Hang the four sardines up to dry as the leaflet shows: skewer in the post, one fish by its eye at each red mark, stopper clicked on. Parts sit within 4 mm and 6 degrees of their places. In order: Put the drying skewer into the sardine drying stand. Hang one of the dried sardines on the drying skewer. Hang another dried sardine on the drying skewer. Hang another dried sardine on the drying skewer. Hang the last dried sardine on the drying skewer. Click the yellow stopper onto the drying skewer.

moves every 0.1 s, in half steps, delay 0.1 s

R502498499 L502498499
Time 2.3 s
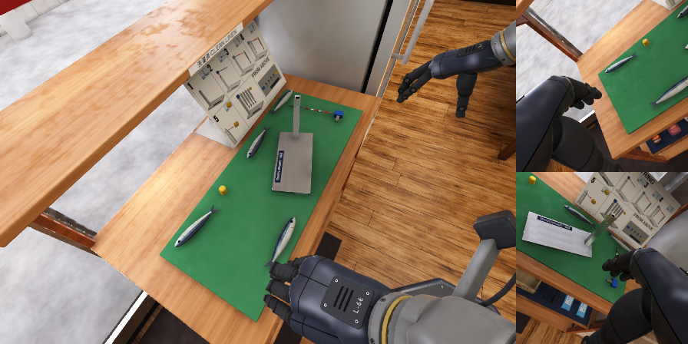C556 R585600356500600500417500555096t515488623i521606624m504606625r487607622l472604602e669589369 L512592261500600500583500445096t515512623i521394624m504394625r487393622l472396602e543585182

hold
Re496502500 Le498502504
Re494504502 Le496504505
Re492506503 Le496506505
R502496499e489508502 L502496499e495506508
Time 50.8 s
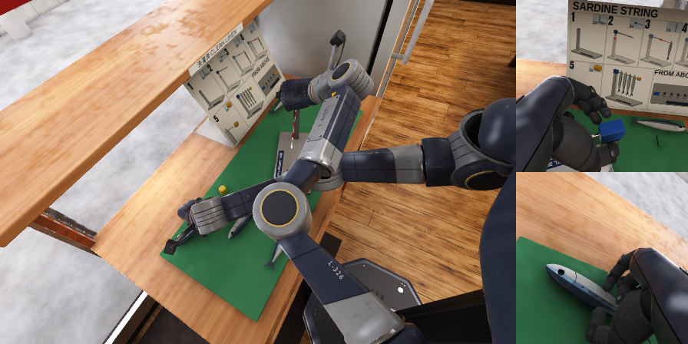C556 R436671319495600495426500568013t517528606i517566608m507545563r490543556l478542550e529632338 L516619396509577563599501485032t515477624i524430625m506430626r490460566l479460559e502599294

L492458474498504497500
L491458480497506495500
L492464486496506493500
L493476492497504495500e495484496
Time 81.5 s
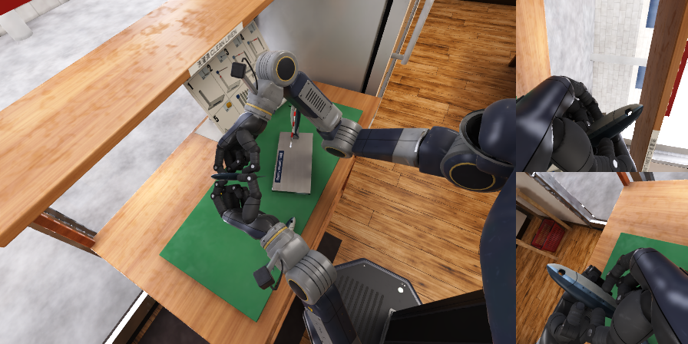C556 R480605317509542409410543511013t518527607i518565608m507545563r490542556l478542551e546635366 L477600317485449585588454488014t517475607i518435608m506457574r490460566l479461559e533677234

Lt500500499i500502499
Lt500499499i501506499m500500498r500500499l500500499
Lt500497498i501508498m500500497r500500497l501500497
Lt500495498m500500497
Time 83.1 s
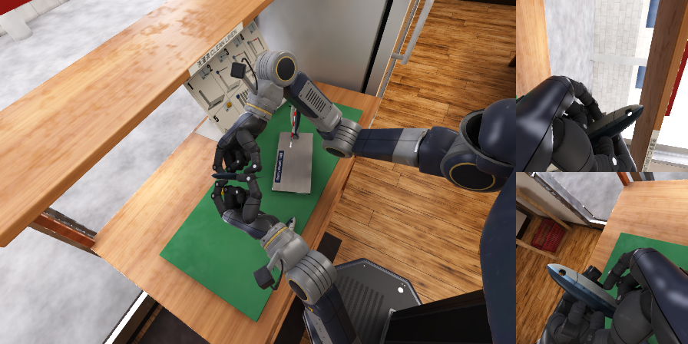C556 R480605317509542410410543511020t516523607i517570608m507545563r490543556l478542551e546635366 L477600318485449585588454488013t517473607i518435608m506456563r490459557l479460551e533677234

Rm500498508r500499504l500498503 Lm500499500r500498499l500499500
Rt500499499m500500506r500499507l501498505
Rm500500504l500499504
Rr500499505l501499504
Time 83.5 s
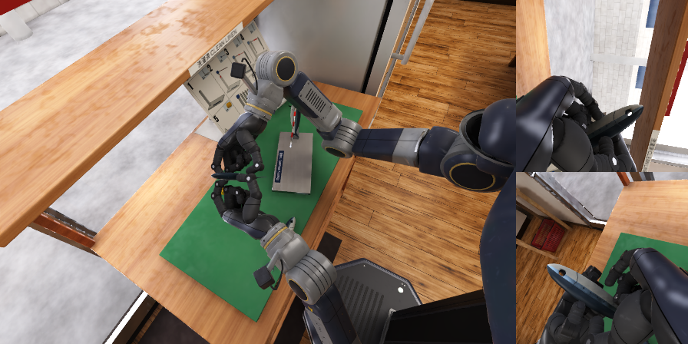C556 R480605317509542410410543511026t516518607i516575608m507543572r490541562l478539556e546635366 L477600318485449585588454488013t517473607i518435608m506455563r490457556l478458551e533677234

Rr500500502
R500498500m499500501r500500501
L502500496
R502496503 L503502494
R502494511 L505506493501500502500
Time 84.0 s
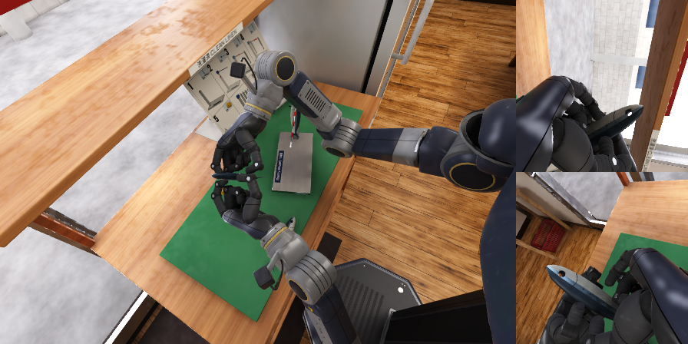C556 R479605317509542410410543511026t516518606i516575608m506543574r490540566l479539559e546635366 L477600317485449585588454488013t517473607i518435608m506455563r490457556l478458551e534677234

R500490523501500502500 L514520496497504506500
R500490537504500502500 L525534504492506514500
R502502556507502505500 L537546520485508522500
R505516573513506506500e528498528 L546558536480512530500
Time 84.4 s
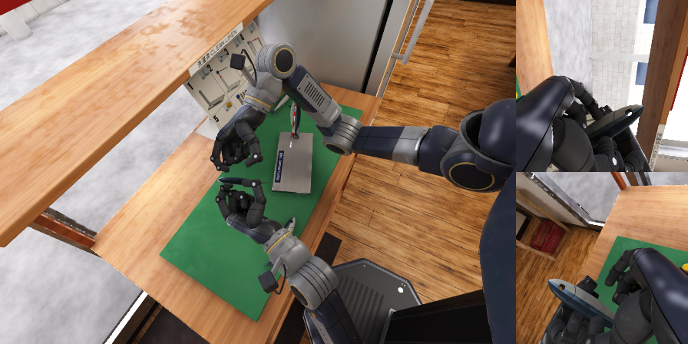C556 R479603323509543410410542511026t516518606i516575608m506543574r490540566l479539559e546633367 L480604317490451586590459487013t517473607i518435608m506455563r490457556l478458551e539678229

R510532586518508508500e539504531 L553562543478512534500
R513542594521510509500e542510529 L556560549475508533500
R516544599523508508500e544510528 L559556554474506531500
R515544602525508507500 L562552559475506528500
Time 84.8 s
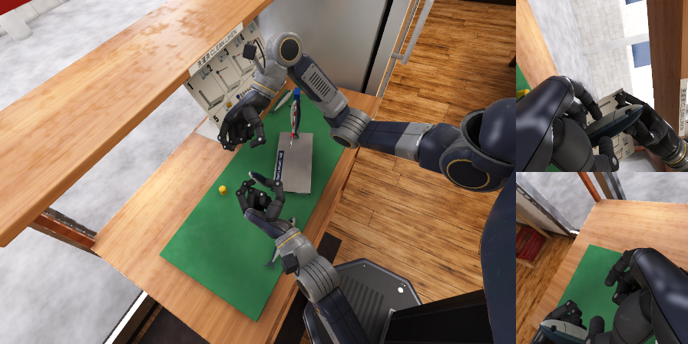C556 R481610342501554416409535521026t516518606i516575608m506543574r490540566l479539559e554634374 L491618327507466594597479485013t517473607i518435608m506455563r490457556l478458551e547677222

R517542601526508506500 L559546563474504527500
R518542600527508503500 L554538561476504523500
R519540602526506501500 L541526548482502517500
R521538601526506501500 L528516532487500510500
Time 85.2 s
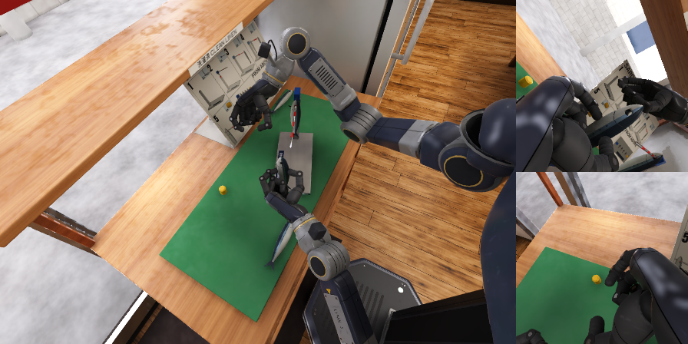C556 R484621365494569428409526533026t516518606i516575608m506543574r490540566l479539559e563635379 L504629341515486598599496484013t517473607i518435608m506455563r490457556l478458551e543677224

R520538599527506498500 L515508514493500504500
R522538598527506498500e533488520
R524538597527506498500
R525538599527506498500 L501498497
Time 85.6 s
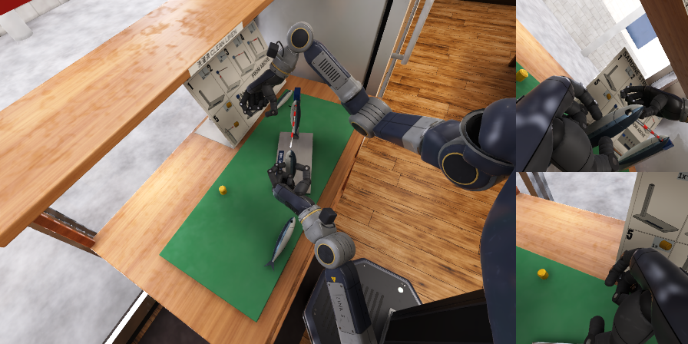C556 R488630389492582443411520541026t516518606i516575608m506543574r490540566l479539559e570634383 L508632345516493599599500484013t517473607i518435608m506455563r490457556l478458551e541677226

R525538599527504498500
R527538600528504496500
R529538599528506496500
R530538596528506496500
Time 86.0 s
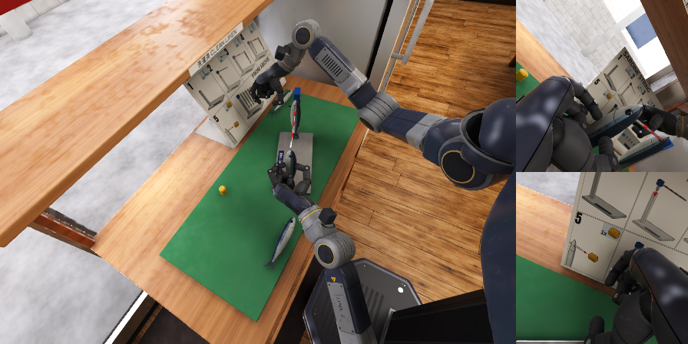C556 R494640412492591460413513547026t516518606i516575608m506543574r490540566l479539559e575632386 L508632345516493599599500484013t517473607i518435608m506455563r490457556l478458551e541677226

R530538596528506496500e522490510
R532538595526504497500
R534536591526504497500
R530534584524506498500
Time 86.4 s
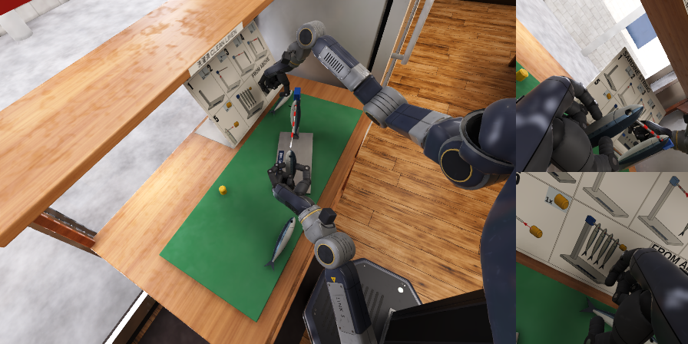C556 R501649435494598479415506552026t516518606i516575608m506543574r490540566l479539559e580630388 L508632345516493598599500484013t517473607i518435608m506455563r490457556l478458551e541678226

R525526564520506498500
R516516539513504499500
R507506517
hold
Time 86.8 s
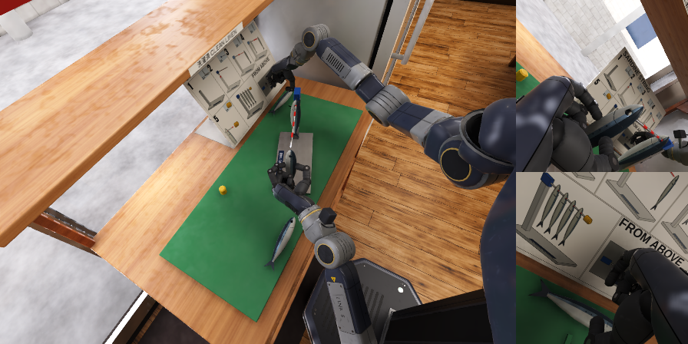C556 R507655451496600493417500555026t516518606i516575608m506543574r490540566l479539559e581630388 L508632345516493598599500484013t517473607i518435608m506455563r490457556l478458551e541678226

R501496497
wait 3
R498498497
R497496495
hold
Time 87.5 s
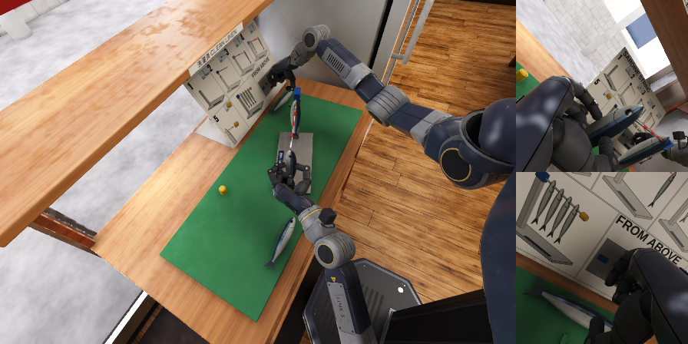C556 R507656452496600494417500556026t516518606i516575608m506543574r490540566l479539559e581630388 L508632345516493598599500484013t517473607i518435608m506455563r490457556l478458551e541678226

hold
hold
R502508496 L501500502
R503520494 L501500506
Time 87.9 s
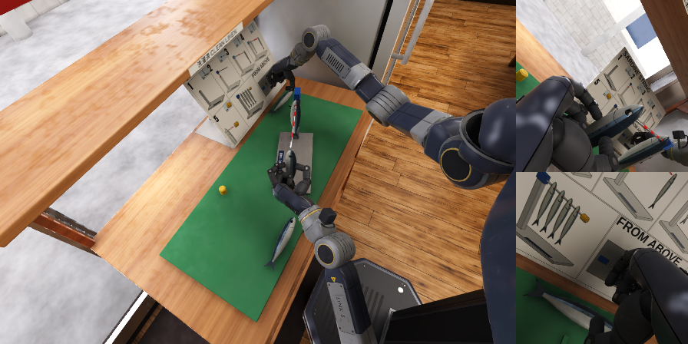C556 R507655451496600494417500556026t516518606i516575608m506543574r490540566l479539559e581630388 L508632345516493598599500484013t517473607i518435608m506455563r490457556l478458551e541678226

R503536494 L500500512503502501500
R504546495 L501502513
R504548495502502499500 L500500516
R502542496 L504498519
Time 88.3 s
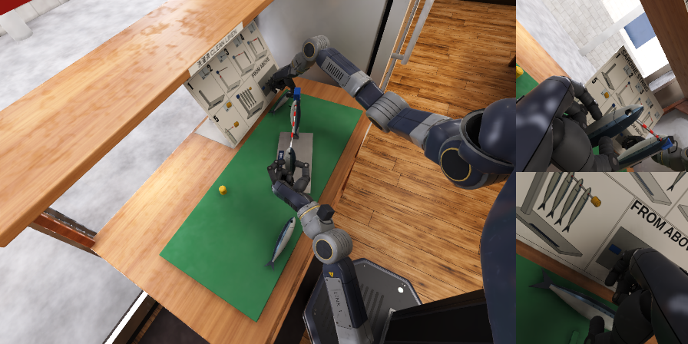C556 R507664451496600494417500556026t516518606i516575608m506543574r490540566l479539559e582634386 L508632349517492598599500483013t517473607i518435608m506455563r490457556l478458551e539678228

R501532495 L506498518502500499500
R501526495 L504498519
R501516497500500500500 L504498519
R502510499 L505498516
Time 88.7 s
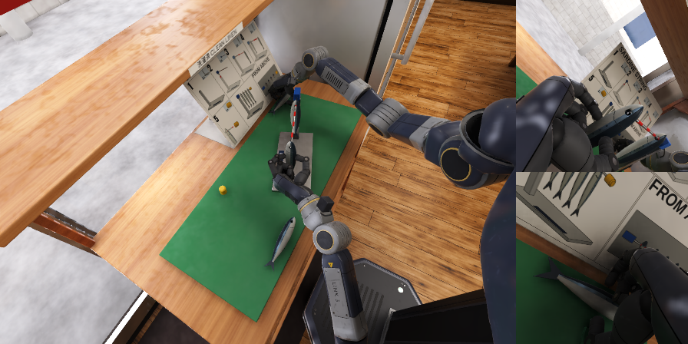C556 R508671450496600495417500556026t516519606i516575608m506543574r490540566l479539559e583638384 L509632353517491598599500483013t517473607i518435608m506455563r490457556l478458551e536677232

R501508497 L503500512
R501508497t500500501 L502500511
hold
Rt501500501
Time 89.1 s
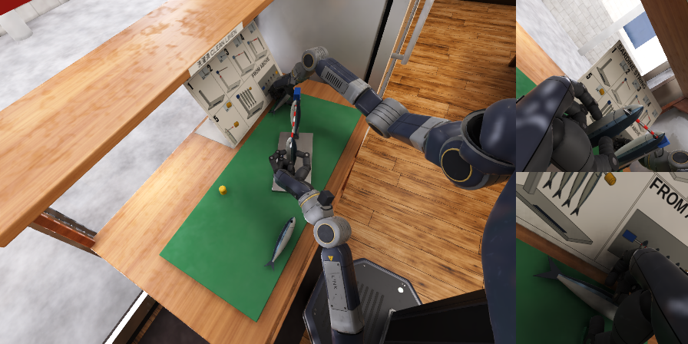C556 R508672450496600494417500556025t516519606i516575608m506543574r490540566l479539559e582638384 L509632356516491598599500483013t517473607i518435608m506455563r490457556l478458551e534677235

hold
Rt500500501
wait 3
L499500498
hold
hold
R501508497t500499501
hold
R501506497t500504501i500495500 L502498503
R502504496 L502498511
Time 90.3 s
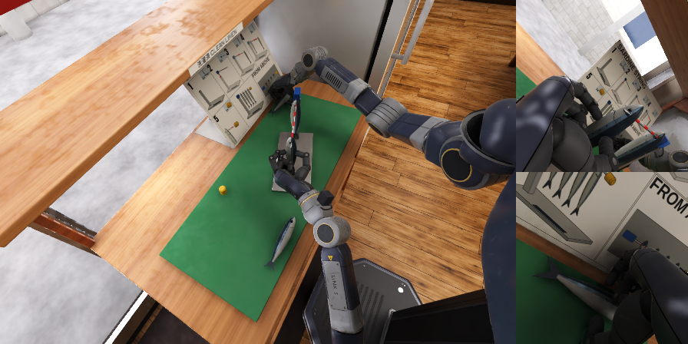C556 R508672450496600494417500556025t517519606i516575608m506543574r490540566l479539559e582638384 L509632356516491598599500483013t517473607i518435608m506455563r490457556l478458551e534677235

R502500496i501495500 L504498523
R501498497i501495500 L507498535
Ri501495500 L509496543
Rt501503500i501495500 L510496550
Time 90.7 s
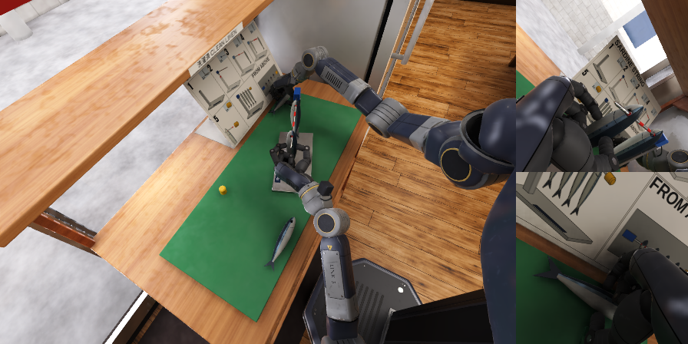C556 R508672450496600494417500556018t516523607i517568608m506543574r490540566l479539559e582638384 L510632363517491598599500483013t517473607i518435608m506455563r490457556l478458551e531676240

Rt501504500i500495500 L510496550
Ri500495500 L510498550
Ri499500500 L510498545
R502498496t500501498i501497498 L507498535
